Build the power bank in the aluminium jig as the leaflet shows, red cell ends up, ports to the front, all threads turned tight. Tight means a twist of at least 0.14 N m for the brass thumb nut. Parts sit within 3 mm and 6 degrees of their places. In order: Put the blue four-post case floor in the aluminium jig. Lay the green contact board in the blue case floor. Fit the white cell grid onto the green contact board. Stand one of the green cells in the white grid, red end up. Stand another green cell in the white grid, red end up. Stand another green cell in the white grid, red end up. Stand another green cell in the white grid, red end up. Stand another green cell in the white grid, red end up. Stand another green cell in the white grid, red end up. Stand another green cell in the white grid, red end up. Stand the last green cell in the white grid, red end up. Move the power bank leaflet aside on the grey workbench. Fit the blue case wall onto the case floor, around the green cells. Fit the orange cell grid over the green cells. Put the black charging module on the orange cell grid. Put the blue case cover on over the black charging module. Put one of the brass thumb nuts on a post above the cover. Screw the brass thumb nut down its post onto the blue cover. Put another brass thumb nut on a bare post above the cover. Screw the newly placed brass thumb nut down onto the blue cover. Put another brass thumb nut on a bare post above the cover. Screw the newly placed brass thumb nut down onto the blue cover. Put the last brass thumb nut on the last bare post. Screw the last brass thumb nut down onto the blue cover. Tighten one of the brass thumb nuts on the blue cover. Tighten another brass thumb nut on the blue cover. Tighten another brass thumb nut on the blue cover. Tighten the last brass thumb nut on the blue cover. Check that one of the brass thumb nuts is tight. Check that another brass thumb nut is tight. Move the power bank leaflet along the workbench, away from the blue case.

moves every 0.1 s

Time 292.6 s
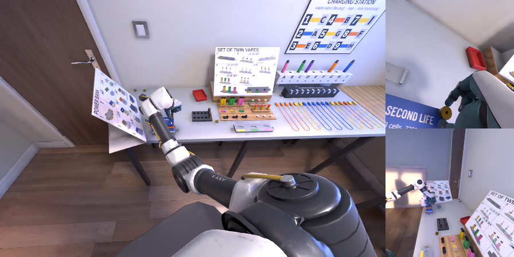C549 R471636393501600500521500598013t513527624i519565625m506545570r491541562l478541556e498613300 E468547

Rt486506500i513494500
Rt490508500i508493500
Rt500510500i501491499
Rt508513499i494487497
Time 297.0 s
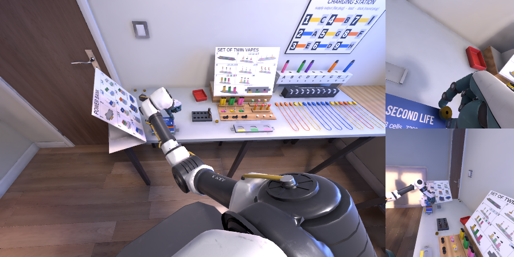C549 R471636393501600500521500598000t503536624i527556625m506545570r491541562l478541556e498613300 E468547

Rt513509499i495489496
Ri494490496
Rt513510497i494489495
Rt513511496
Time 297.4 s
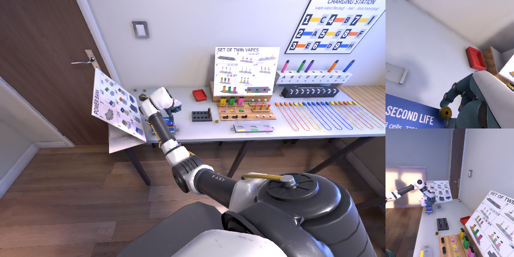C549 R471636393501600500521500598003t506534625i524558626m506545570r491541562l478541556e498613300 E468547

Rt513513495i495488494
Rt513514495i495487494
hold
Rt511516495
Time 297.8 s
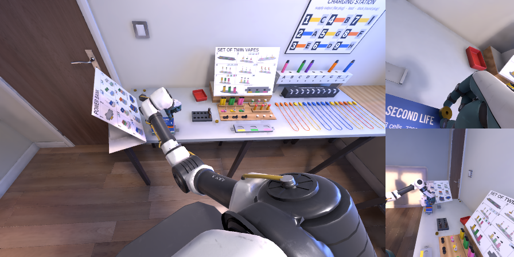C549 R471636393501600500521500598007t513531625i518560625m506545570r491541562l478541556e498613300 E468547

Ri500485495
Rt503499499i498502500
Rt502496500i498505500
Rt500496500
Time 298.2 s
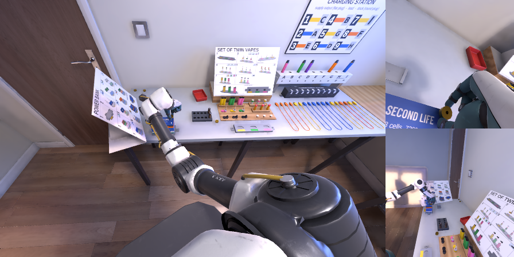C549 R471636393501600500521500598010t516529624i516563626m506545570r491541562l478541556e498613300 E468547

Rt494498500i504502500
Rt488501500i510499500
Rt486505500i514495500
Rt490507500i510493500
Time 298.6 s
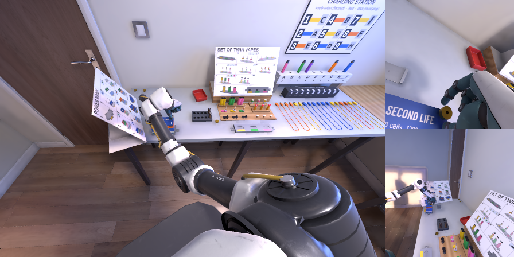C549 R471636393501600500521500598011t506528625i525563626m506545570r491541562l478541556e498613300 E468547

Rt498510499i502491498
Rt507513498i495487496
Rt512515497i493485495
Rt513509499i494489497
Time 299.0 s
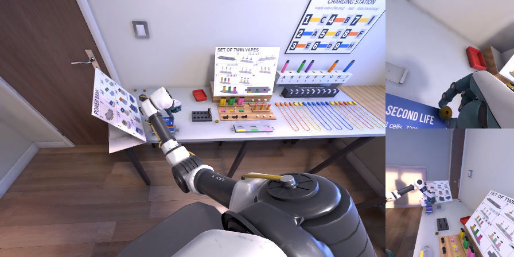C549 R471636393501600500521500598000t504536624i527555625m506545570r491541562l478541556e498613300 E468547

hold
Rt512510498i494489495
Rt513511497
Rt513512496i495488494
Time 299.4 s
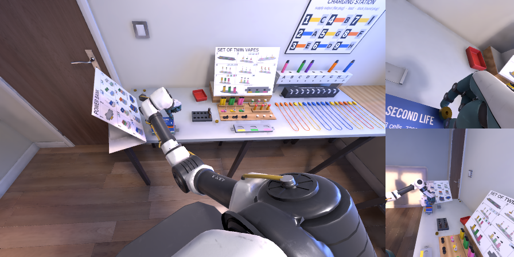C549 R471636393501600500521500598003t506533625i524558626m506545570r491541562l478541556e498613300 E468547

Rt513513495i495488494
Rt512515494i495487494
Rt511516494
Ri499485495
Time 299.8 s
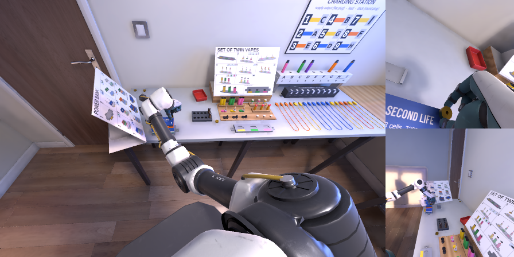C549 R471636393501600500521500598007t513531624i517560625m506545570r491541562l478541556e498613300 E468547

Rt504500500i499501500
Rt502497500i499504500
Rt501496500i499505500
Rt497497500i502503500
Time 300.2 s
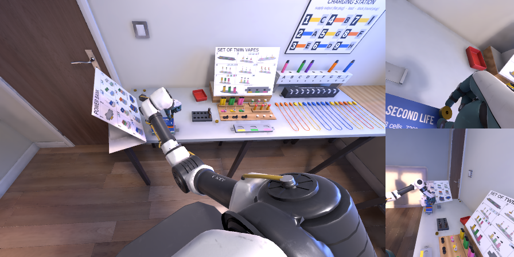C549 R471636393501600500521500598012t516527624i515565625m506545570r491541562l478541556e498613300 E468547

Rt491500500i508500500
Rt486504500i512496500
Rt487507500i512493500
Rt494508499i506492499
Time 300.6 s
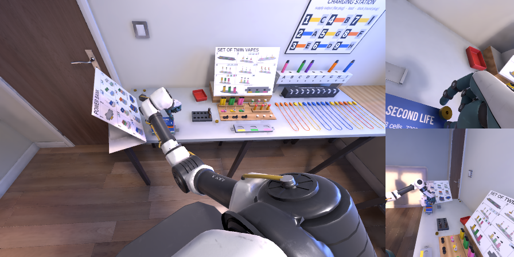C549 R471636393501600500521500598007t502531625i529560626m506545570r491541562l478541556e498613300 E468547

Rt504511499i498489498
Rt511514498i493486496
Rt513510499
Rt513509499
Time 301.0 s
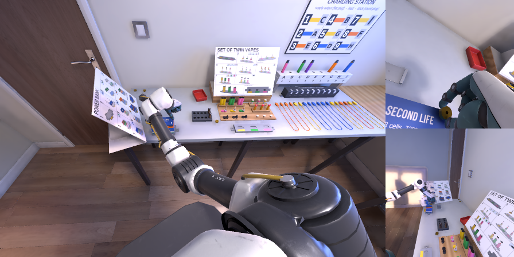C549 R471636393501600500521500598000t504535625i527556626m506545570r491541562l478541556e498613300 E468547

Rt513510498i495489495
Rt512511497i494489495
Rt513512496i494488494
Rt512513495i494488494
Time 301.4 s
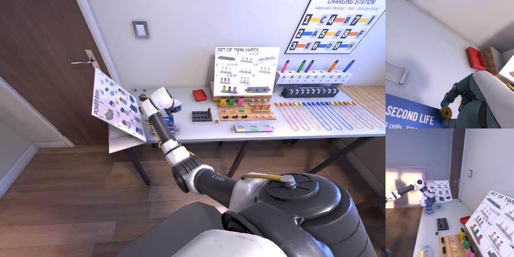C549 R471636393501600500521500598004t507533625i523558626m506545570r491541562l478541556e498613300 E468547

Rt512514495
Rt511516494i496486494
Rt510517495
Rt505500500i498501500
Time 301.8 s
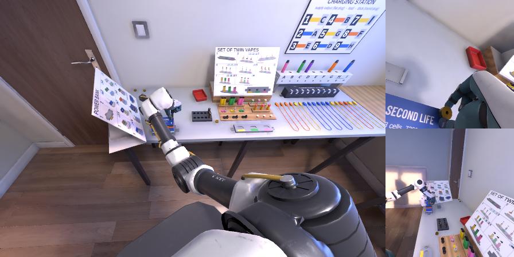C549 R471636393501600500521500598007t515530625i515561625m506545570r491541562l478541556e498613300 E468547

Rt503498499i500503500
Rt502496499i500505500
Rt499497500
Rt493499500i506501500
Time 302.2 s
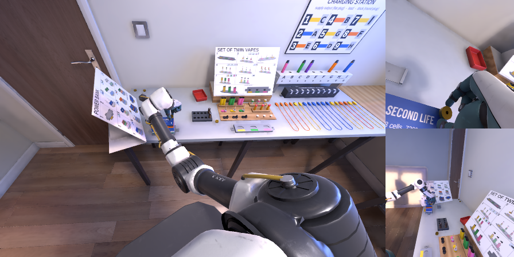C549 R471636393501600500521500598014t516527624i516565625m506545570r491541562l478541556e498613300 E468547

Rt487503500i511497500
Rt486506500i513494500
Rt491507500i508493500
Rt500510499i501491498
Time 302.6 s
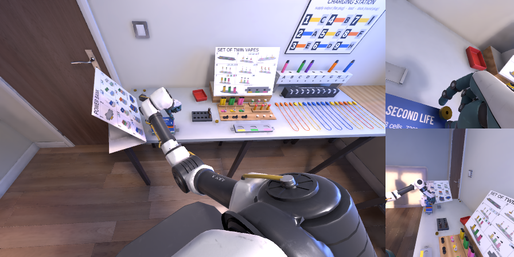C549 R471636393501600500521500598005t501532624i529559625m506545570r491541562l478541556e498613300 E468547

Rt508513498i494487496
Rt512514498i493485495
Rt512509499i494489497
Rt513509498
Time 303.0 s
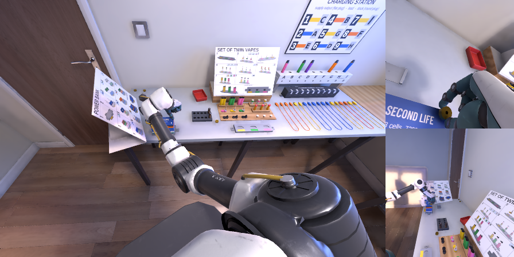C549 R471636393501600500521500598001t505535625i526556626m506545570r491541562l478541556e498613300 E468547

Rt513510497i495489495
Rt513511496i495489494
Rt512513496i494488494
Rt512514495
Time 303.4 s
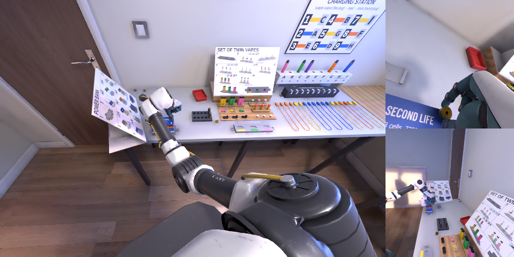C549 R471636393501600500521500598005t509532624i521559625m506545570r491541562l478541556e498613300 E468547

Rt512515495i496486495
hold
Rt509517495
Rt503499500i498501500
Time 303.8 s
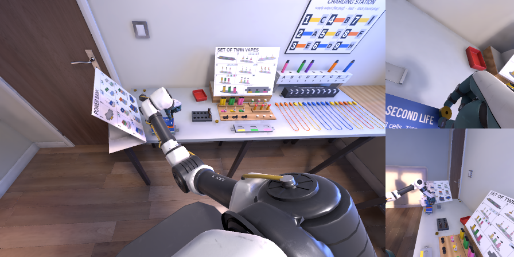C549 R471636393501600500521500598007t516531625i517561626m506545570r491541562l478541556e498613300 E468547

Rt502496499i498504499
Rt500496499i498505499
Rt495497499i503503499
Rt489501500i509500500
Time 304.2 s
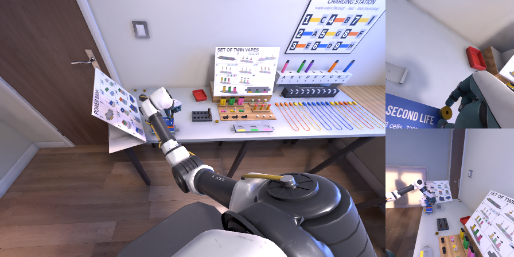C549 R471636393501600500521500598014t514527624i517565625m506545570r491541562l478541556e498613300 E468547

Rt486505500i513495500
Rt488507500i511493500
Rt496509500i504491499
Rt506512499i497488497
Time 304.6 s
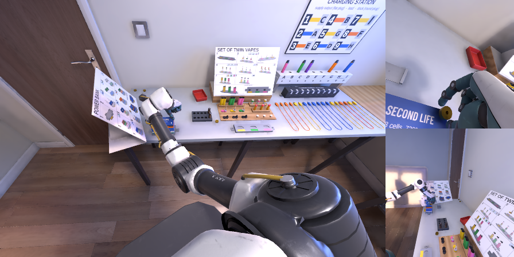C549 R471636393501600500521500598002t501534624i529557625m506545570r491541562l478541556e498613300 E468547

Rt512515498i493485496
Rt514509499i494489497
Ri494490496
Rt512510498
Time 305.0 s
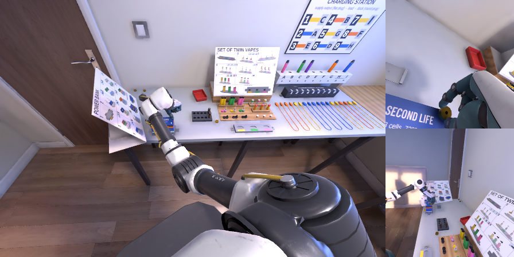C549 R471636393501600500521500598001t505534625i526556625m506545570r491541562l478541556e498613300 E468547

Rt512511497i494489495
Rt512512496
Rt513513495i494488494
Rt513514495
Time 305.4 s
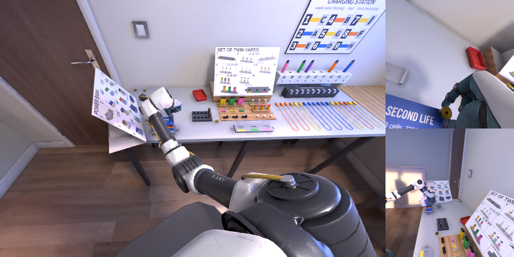C549 R471636393501600500521500598005t508532624i522559626m506545570r491541562l478541556e498613300 E468547

Ri496486494
Rt510517495i499485495
Rt504500499i498501500
Rt502498499i500503500
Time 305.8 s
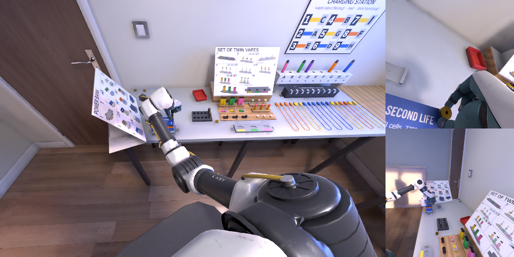C549 R471636393501600500521500598009t516530624i515562626m506545570r491541562l478541556e498613300 E468547

Rt501496500i499505500
Rt498497500i502503500
Rt492499500i507501500
Rt487503500i512497500
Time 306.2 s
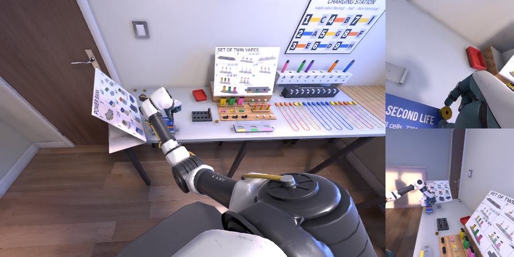C549 R471636393501600500521500598013t512527624i520565626m506545570r491541562l478541556e498613300 E468547

Rt486507500i512494500
Rt492508500i507492499
Rt502511499i499490498
Rt510514498i494486496
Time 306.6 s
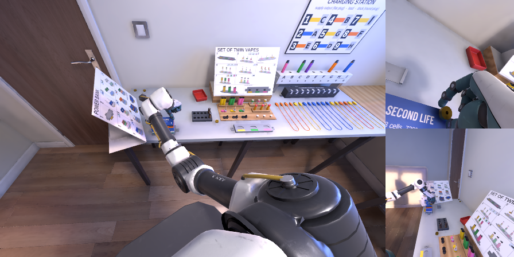C549 R471636393501600500521500598000t502535624i528556625m506545570r491541562l478541556e498613300 E468547

Rt512514497i493486495
Rt513509498i495489496
Ri495490496
Rt513510497i495489495
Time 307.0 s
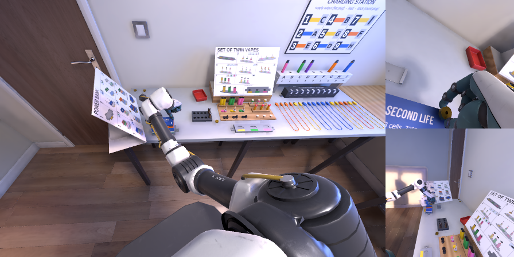C549 R471636393501600500521500598001t505535624i526556625m506545570r491541562l478541556e498613300 E468547

Ri494489495
Rt513512496
Rt513513496i495488495
Rt512515495i496487494
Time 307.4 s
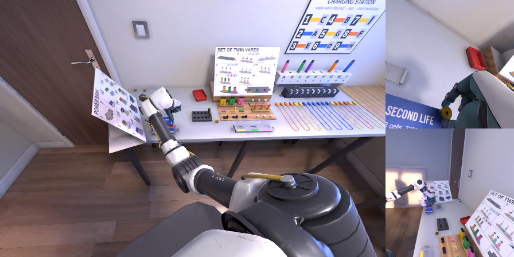C549 R471636393501600500521500598006t510531624i521559626m506545570r491541562l478541556e498613300 E468547

Rt511516495
Ri498485494
Rt502498500i497502500
Rt501496500i499505500
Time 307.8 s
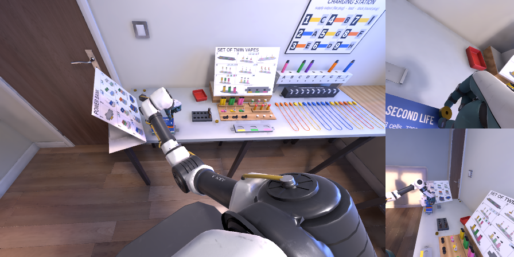C549 R471636393501600500521500598008t515530625i516561625m506545570r491541562l478541556e498613300 E468547

Rt499496499
Rt494498500i505502500
Rt490502500i510498500
Rt487506500i512494500
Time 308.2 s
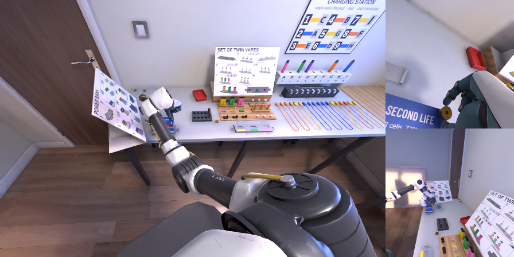C549 R471636393501600500521500598012t507528625i524564626m506545570r491541562l478541556e498613300 E468547

Rt491508499i508493499
Rt499509499i502492498
Rt507512499i495488497
Rt512514498i493486496
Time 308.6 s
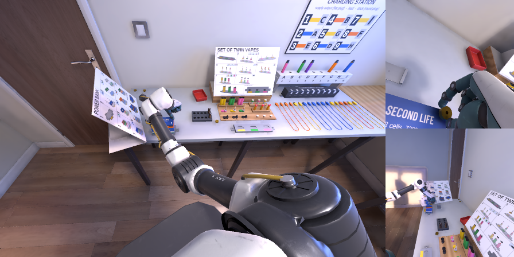C549 R471636393501600500521500598000t503536624i527556625m506545570r491541562l478541556e498613300 E468547

Rt513509499i494489497
Ri495490496
hold
hold
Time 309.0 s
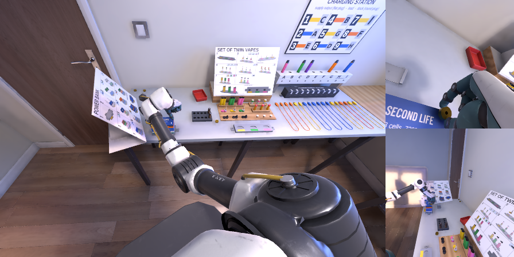C549 R471636393501600500521500598002t505534625i526557625m506545570r491541562l478541556e498613300 E468547

Rt511511498
hold
Rt512511497i496489495
hold
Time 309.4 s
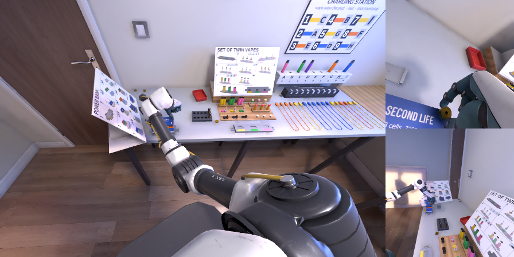C549 R471636393501600500521500598002t506534625i525557625m506545570r491541562l478541556e498613300 E468547

hold
Rt500500499i500501500
Rt497498500i501504500
Rt497497500i502504500
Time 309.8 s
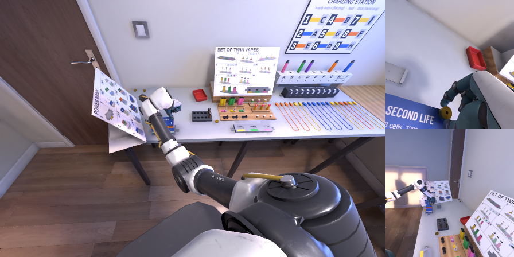C549 R471636393501600500521500598006t505532624i525560625m506545570r491541562l478541556e498613300 E468547

Rt497499500i502502500
Rt497501500i503500500
Rt496502500i503498500
Rt497503500i503497500
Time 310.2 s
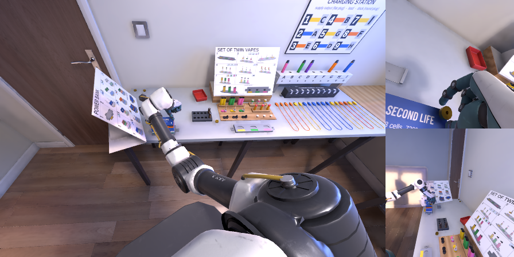C549 R471636393501600500521500598006t501532624i529560625m506545570r491541562l478541556e498613300 E468547

Rt501505499i500495499
Rt507509499i496491498
Rt512513498i493486496
Rt514509499
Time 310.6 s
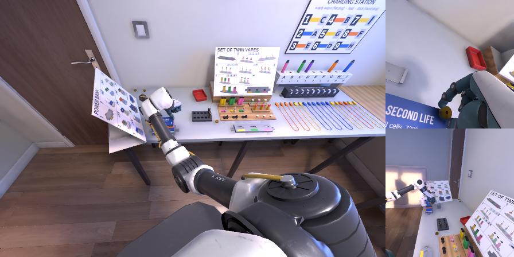C549 R471636393501600500521500598000t503536624i528555625m506545570r491541562l478541556e498613300 E468547

Ri494489496
hold
Ri495490496
hold
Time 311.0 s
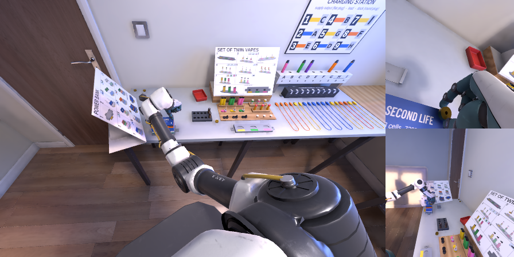C549 R471636393501600500521500598003t506533625i525557626m506545570r491541562l478541556e498613300 E468547

hold
Ri497489496
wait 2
Rt507515496i496486494
Rt503511498i498491496
Rt496503499i501499499
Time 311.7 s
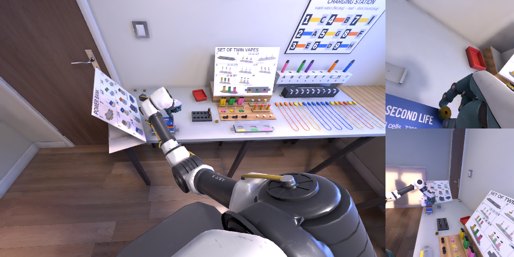C549 R471636393501600500521500598002t507533625i526557626m506545570r491541562l478541556e498613300 E468547

Rt494499499i503503500
Rt497497499i501505500
Rt503494500i496506500
Rt510493500i491506500
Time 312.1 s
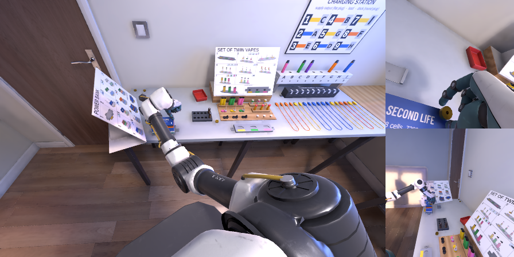C549 R471636393501600500521500598005t502532624i528560625m506545570r491541562l478541556e498613300 E468547

Rt512495500i488505500
Rt499501500i501500500
Rt502500500i498501500m500499503r500500502l500500501
Rt504500500i497502500m500499505r499500502l500500502
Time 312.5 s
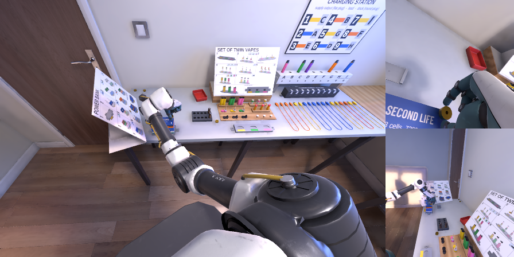C549 R471636393501600500521500598011t509528624i522564625m506544570r491541562l478541556e498613300 E468547

Rt506502500i493503500m500499504r499499504l501499504
Rt503506500i496498500
Rt501505500i499496500r500499502
Rt501500500i500495500
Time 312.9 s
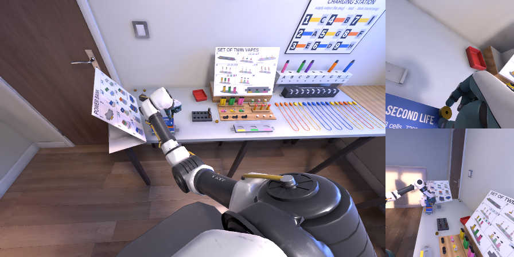C549 R471636393501600500521500598009t515530625i515565625m507543574r490540566l479539560e498613300 E468547

Ri500495500
Rt500503499i500499499
Rt501509498i501494498m500500499r500500499l500500499
Rt501515496i502490496m500500497r500500497l500500497
Rt502517495i502487496
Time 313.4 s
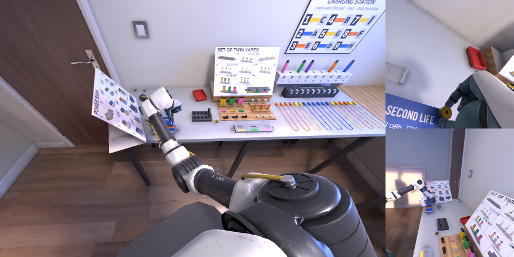C549 R471636393501600500521500598007t515530624i515562625m507543574r490540566l479539559e498613300 E468547

Rm500500497r500500497
Rt502515496m500500497r500500497l501501498
Rm500500497l501501498
Rm500500497r500500497l501501498
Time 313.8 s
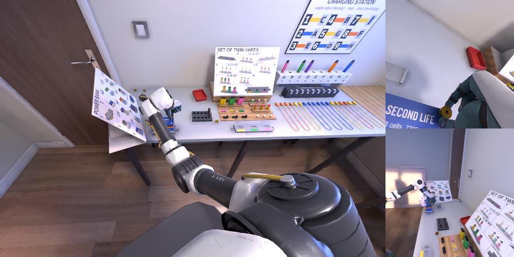C549 R471636393501600500521500598006t515532624i515562625m507544569r490540561l479540555e498613300 E468547

Rm500500497r500500497l500500498
hold
Rm500500497r500501497l500500498
hold
Rm500500497l500501498
hold
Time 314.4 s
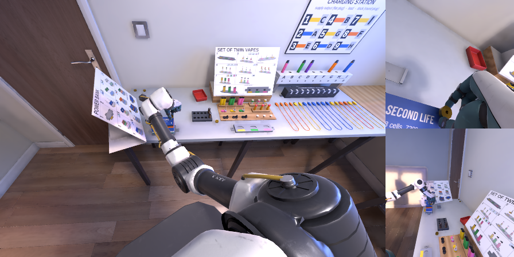C549 R471636393501600500521500598006t515532624i515562625m507544564r490541557l478541552e498613300 E468547

Rm500501498r500501499
hold
hold
Rr499501499
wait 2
Rt501513496i502488496m500500501r500500501l500500501
Rt500500499i500501499m500500502r500499502
Rt500495500i501505500m500500503l500499502
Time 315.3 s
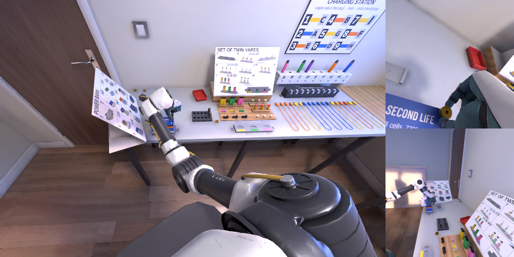C549 R471636393501600500521500598008t514530624i515563625m507545564r490542557l478541552e498613300 E468547

Rt496496500i504504500r500499502l501499502
Rt491500500i509501500m500500502r500500502
Rt487505500i512496500m500500502r500500502l501500502
Rt488507500i510494500r500500502
